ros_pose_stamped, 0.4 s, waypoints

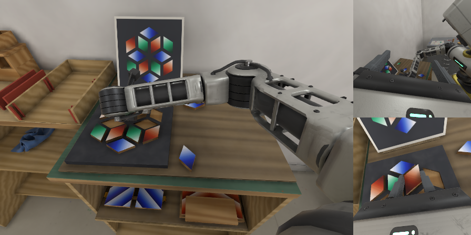R 577 -105 62, 66 -34 -67, -46 -89 0, 42. L 402 184 503, -3 -100 -7, -93 5 -37, 110. Base. Head -25 43. Camera 115 -35 431, 66 -31 -68, -42 -91 0
right_pose: {position: {x: 0.5770, y: -0.1048, z: 0.0625}, orientation: {x: 0.888, y: -0.218, z: 0.394, w: 0.096}}
right_gripper: {position: 0.0418}
left_pose: {position: {x: 0.4024, y: 0.1838, z: 0.5030}, orientation: {x: 0.403, y: -0.610, z: 0.558, w: 0.392}}
left_gripper: {position: 0.1100}
base: {forward: 0.0000, left: 0.0000, turn_left: 0.000}
head: {pan: -0.433, tilt: 0.752}

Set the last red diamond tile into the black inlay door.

right_pose: {position: {x: 0.5775, y: -0.1040, z: 0.0530}, orientation: {x: 0.888, y: -0.217, z: 0.394, w: 0.096}}
right_gripper: {position: 0.0318}
left_pose: {position: {x: 0.4024, y: 0.1837, z: 0.5030}, orientation: {x: 0.403, y: -0.610, z: 0.558, w: 0.392}}
